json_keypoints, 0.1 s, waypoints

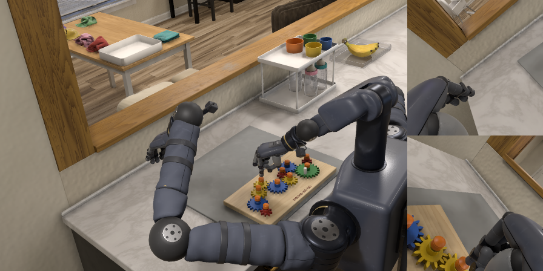R 476 -197 81, 22 13 -97, 85 47 26, 0, tips 21 44 80, 17 48 124, 6 43 75, -10 40 67, -22 39 60. L 541 159 319, 0 0 -100, -99 13 0, 96, tips 15 12 123, 21 -106 124, 4 -106 125, -13 -107 122, -28 -104 102. Base. Camera -274 999 1109, 55 -66 -52, -80 -59 -10
{"right": {"points": [448.7, -212.3, 196.5, 467.2, -201.6, 78.0, 484.1, -192.2, 83.2], "thumb": [21.1, 44.1, 80.2], "index": [17.2, 47.9, 124.5], "middle": [5.8, 43.3, 74.6], "ring": [-10.3, 40.1, 66.6], "little": [-22.4, 38.7, 59.8]}, "left": {"points": [540.6, 159.4, 439.4, 483.5, 166.9, 319.2, 598.5, 151.4, 319.5], "thumb": [15.1, 12.0, 123.1], "index": [21.1, -105.7, 124.2], "middle": [4.0, -106.2, 125.3], "ring": [-12.5, -106.9, 121.5], "little": [-28.1, -104.4, 102.2]}, "base": [0.0, 0.0, 0.000]}

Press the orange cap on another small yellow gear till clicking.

{"right": {"points": [439.9, -189.3, 206.4, 458.3, -179.0, 87.9, 475.3, -169.6, 93.0], "thumb": [21.3, 44.5, 80.3], "index": [17.2, 49.9, 125.5], "middle": [5.9, 43.4, 75.2], "ring": [-10.4, 40.1, 66.5], "little": [-22.4, 38.9, 60.1]}, "left": {"points": [539.9, 159.3, 439.9, 482.3, 166.3, 319.9, 597.4, 152.1, 319.9]}, "base": [-0.1, 0.0, -0.001]}
